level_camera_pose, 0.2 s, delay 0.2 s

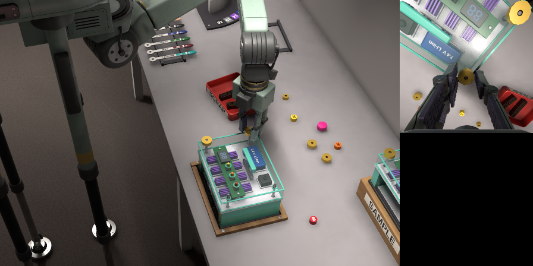R 125 1008 964, 0 100 0, -79 0 61, 28. Base. Camera 1135, 0 73 68, 100 0 0
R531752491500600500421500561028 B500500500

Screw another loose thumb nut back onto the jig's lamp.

R531752491500600500421500562017
